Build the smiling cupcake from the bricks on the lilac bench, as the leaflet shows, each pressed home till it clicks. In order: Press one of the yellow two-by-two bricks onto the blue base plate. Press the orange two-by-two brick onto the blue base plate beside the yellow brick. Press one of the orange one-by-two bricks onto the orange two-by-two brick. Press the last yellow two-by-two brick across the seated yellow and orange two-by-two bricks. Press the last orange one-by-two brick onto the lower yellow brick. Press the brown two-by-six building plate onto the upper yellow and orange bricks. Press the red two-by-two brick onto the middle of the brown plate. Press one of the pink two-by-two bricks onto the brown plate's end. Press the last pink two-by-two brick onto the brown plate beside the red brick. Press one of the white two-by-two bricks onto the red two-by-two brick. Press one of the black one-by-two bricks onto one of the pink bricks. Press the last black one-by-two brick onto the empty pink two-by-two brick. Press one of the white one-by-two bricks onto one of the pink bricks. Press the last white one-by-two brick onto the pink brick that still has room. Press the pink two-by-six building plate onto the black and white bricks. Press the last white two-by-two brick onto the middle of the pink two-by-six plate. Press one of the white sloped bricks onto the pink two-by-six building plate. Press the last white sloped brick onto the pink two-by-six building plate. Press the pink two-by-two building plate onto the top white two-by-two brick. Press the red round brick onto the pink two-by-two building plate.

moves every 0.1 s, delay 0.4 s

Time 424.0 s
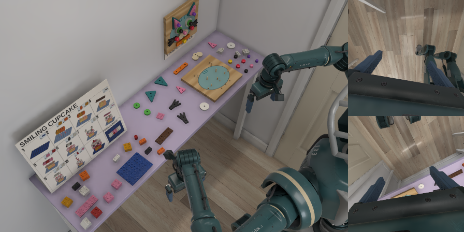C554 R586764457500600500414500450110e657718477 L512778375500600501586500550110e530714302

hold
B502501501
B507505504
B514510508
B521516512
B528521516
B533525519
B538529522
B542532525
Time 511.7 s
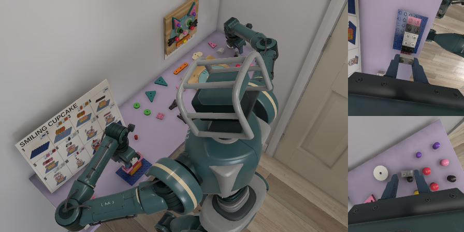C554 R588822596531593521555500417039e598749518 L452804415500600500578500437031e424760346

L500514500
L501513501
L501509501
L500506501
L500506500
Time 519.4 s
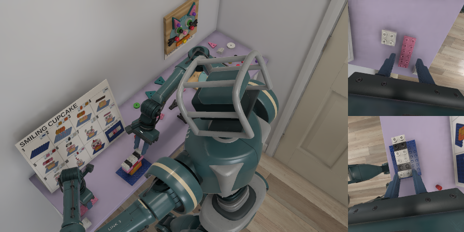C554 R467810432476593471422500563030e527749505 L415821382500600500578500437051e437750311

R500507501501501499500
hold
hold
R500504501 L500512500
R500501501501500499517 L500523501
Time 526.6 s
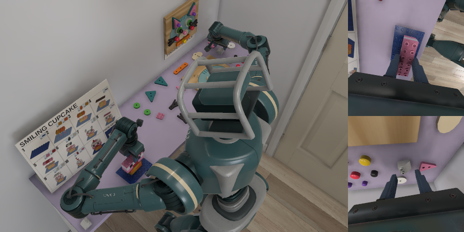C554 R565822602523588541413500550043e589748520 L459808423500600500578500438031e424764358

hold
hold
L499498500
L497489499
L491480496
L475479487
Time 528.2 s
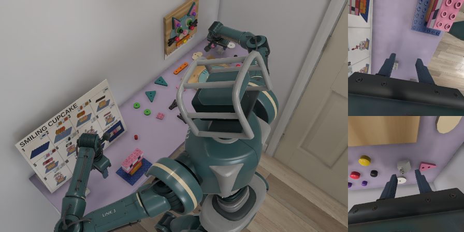C554 R565822603523588541413500550043e589748520 L427809406501600500577499436050e428757331

hold
hold
hold
hold
hold
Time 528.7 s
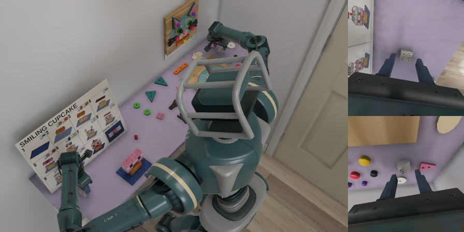C554 R565822603523588541413500550043e589748520 L411821397500600500576500436050e430758325

L501500501
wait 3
L500510499500499500500
L500519499500498500500e500502501
L501519499
L500512500501499500460
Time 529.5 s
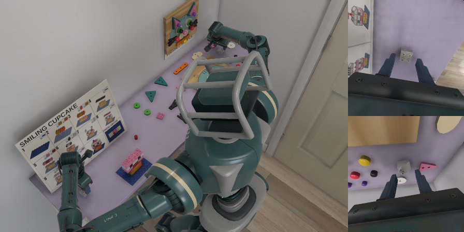C554 R565822603523588541413500550043e589748520 L411821397500600500576500436050e430758325

L500507499500499500460
L500502499500500500460
L500500500500500500463
hold
hold
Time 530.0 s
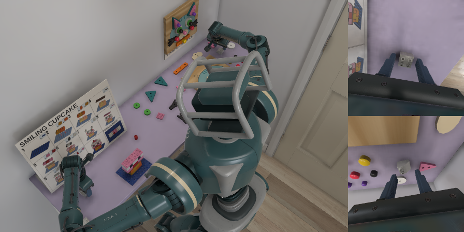C554 R565822603523588541413500550043e589747520 L411828397500600500578500437046e430759325

L500499500
L501491501
L503479502
L510465506
L519456511
L528456516
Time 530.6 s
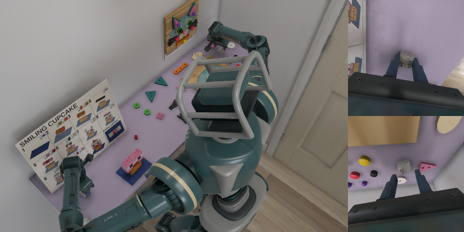C554 R565822603523588541413500550043e589747520 L411829396500600500578500438030e430759325

L535461520
L542469523
L546477525e489500529
L548485527
L549491528
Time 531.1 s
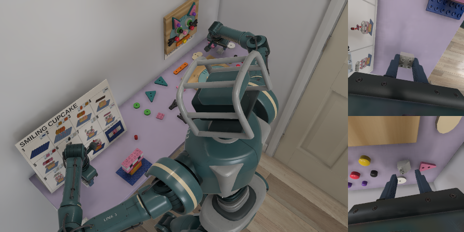C554 R565822603523588541413500550043e589747520 L419810401499600500578500437030e429755326

L550498528
L547504526
L536508520
L522510512
L510507505
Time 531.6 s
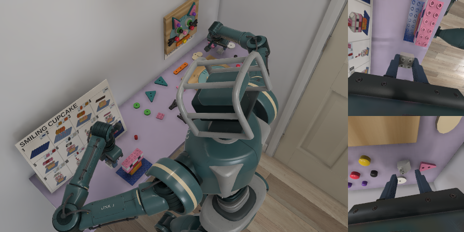C554 R565822603523588541413500550043e589748520 L443799415500600500578500437030e424757343

hold
hold
hold
hold
hold
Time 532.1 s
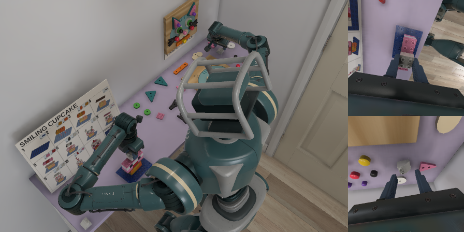C554 R565822603523588541413500550043e589748520 L460802424500600500578500437030e423762359

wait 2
L500503500
L500505500
L500505500
L500505500
L500508500
L500512500
L500511499499500499500
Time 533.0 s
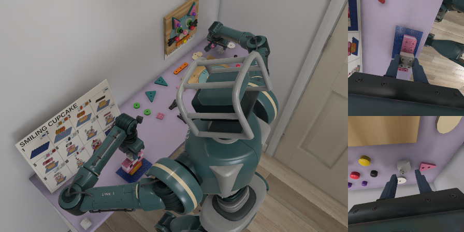C554 R565822603523588541413500550043e589748520 L459803424500600500578500437030e423762359

hold
hold
hold
R500510501 L500505500
R501519502 L500501500499500499520
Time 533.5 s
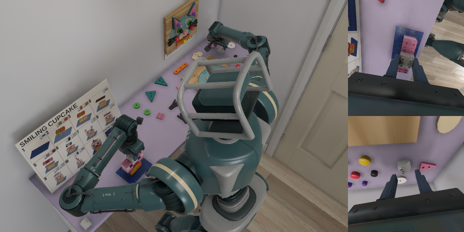C554 R565822602523588541413500550043e589748520 L459805424500600500578500437030e424763359

R500519501
R500513500
R500507500 L501500499
R500503500500500500460 L501499500
R499501500500500500460 L500498500
R500500500500500500460 L499496499
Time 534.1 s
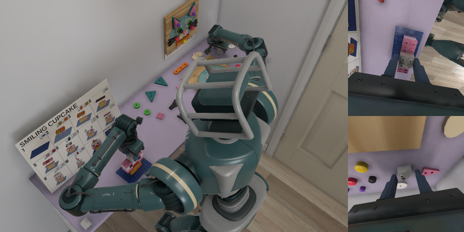C554 R566828603523588541413500550043e587751520 L459805424501600499578499438040e424763359

L496489494
L490484486
L479487471
R500499500500500500463 L469494457500502500500
R500495500 L464503449
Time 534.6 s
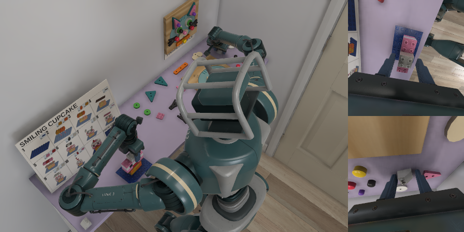C554 R565830603523588541413500550043e586752520 L459805424501600499578499437050e424763359

R500490499 L464511449500502500500
R502483496500502500500e508486500 L465517450500502500500
R504477490500506500500e514484499 L465520450500502501500
R506471473500515500500e524481496 L465522450500502501500
R508469456500523500500 L465524452
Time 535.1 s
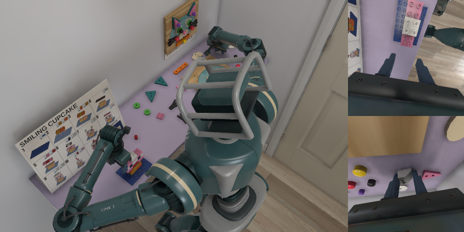C554 R566829603523588541413500550031e586751520 L447800406501600500577499436050e426756335

R506473446500529500500 L466525452500502500500
R502480441499532500500 L468526455
R497485439499533500500 L475523465
R494488438499534500500 L484518477500501501500
R490490438499535500500 L493510489
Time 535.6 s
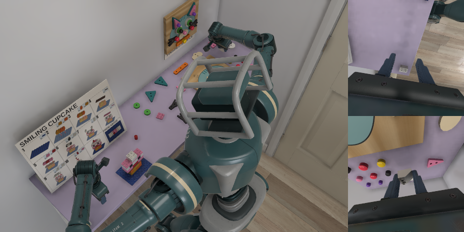C554 R568816592531588536425499566031e597743518 L428811379500600500575500434050e441745306

R487492438499535500500
R483495439498535500500 L500500500
R480496439498535500500
R477497440499535500500e494498502 Le501500500
R474498441499536500500
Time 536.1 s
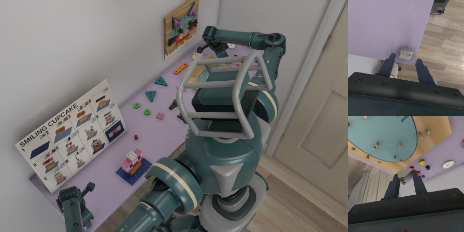C554 R566808560545588512476499597031e604741516 L417821363500600500573500432050e447739300

R471499442499536500500
R469500443499536501500
R466501445499536501500
R463502448498537501500
R461504450498537501500e490500503 Le500501500
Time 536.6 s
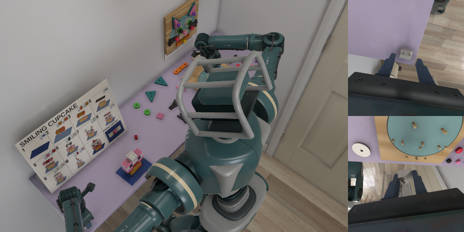C554 R556805528543588483539499592031e602740517 L417821363500600500573500432050e447739300

R458506453499538501500e489498503
R455508456499538501500e486502505
R453510459499538501500
R451514464499538501500
R449518470499538501500
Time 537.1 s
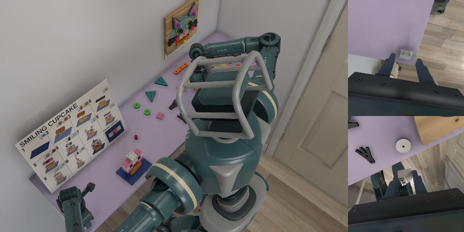C554 R538806500523588460587500549031e598741518 L417821363500600500573500432050e447739300

R449527479499536501500
R453533486499532501500
R467533493499522501500
R482529498500511501500e482511500
R493522501500505501500e491506500
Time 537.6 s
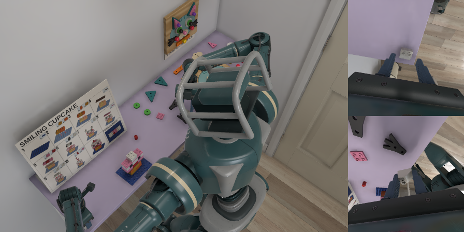C554 R514813480492589454598500482031e588744520 L417821363500600500573500432050e448740300

R498513501
R500507500
R500504500500500500512
hold
hold
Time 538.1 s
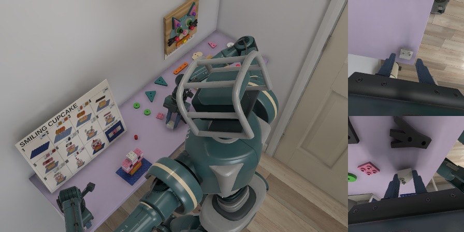C554 R499828476477588459587500451031e577750521 L417821363500600500573500432050e447739300

hold
R500498500
R500489500
R500480500500499500505
R500482499502494499500
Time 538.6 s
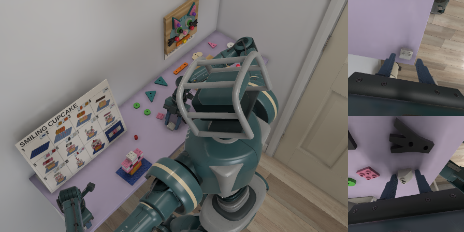C554 R499830476476588459587500450043e577751521 L417821363500600500573500432050e448740300

R501489499504487498500
R502494498507477497500
R502496499509469497500
R502498499511465498500
R501499500512464499500
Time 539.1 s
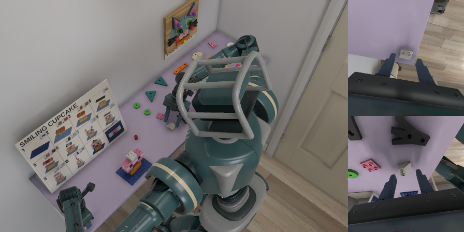C554 R499824476477588459587500451048e577748521 L417821363500600500573500432050e448740300

R501500501512464501500e474490497
R501501501511463502500
R500501501511463504500
R499501500510466505500
R499500500506479503500
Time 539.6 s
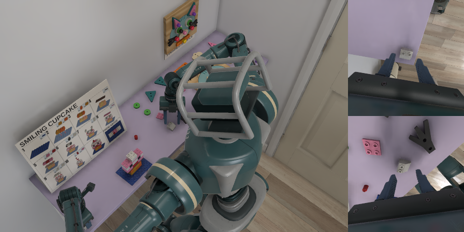C554 R500822476502595470600500507048e564745521 L417821363500600500573500432050e448740300

hold
hold
hold
hold
R498501500503486504500
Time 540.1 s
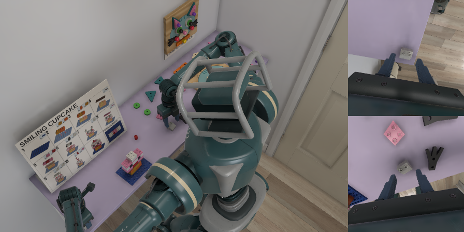C554 R500822476507599490579500561048e555741519 L417821363500600500573500432050e447739300

R497501500506472507500
R498500499506473506500e496494499
R498500500504482504500
R499500500501491502500
R500501500500497501500
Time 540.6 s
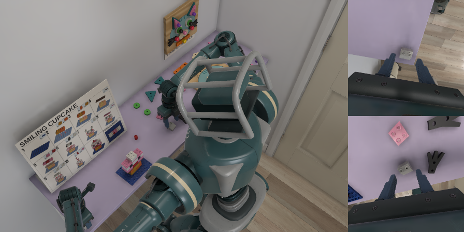C554 R500822476505600495569500573048e555741519 L417821363500600500573500432050e447739300

R500500500
hold
R500501500
R501509501
R502518501500501500500
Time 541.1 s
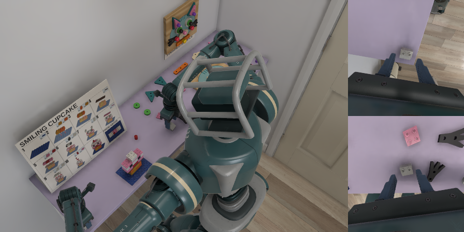C554 R499822476500600500550500587048e554740519 L417821363500600500573500432050e447739300

R502518501
R501514500500500500460
R500507500500500500460
R500502500500500500460
R500500500500500500465
hold
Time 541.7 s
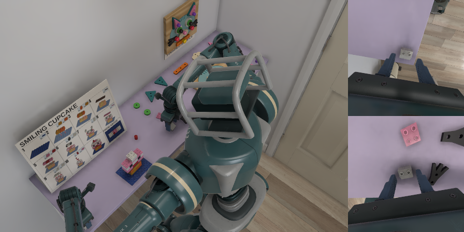C554 R500828476500600500551500586048e554743519 L417821363500600500573500432050e447739300

hold
R499498500
R497490497500498500500
R494479492500494500500
R487469482500485500500e484480495
R480462472500476500500
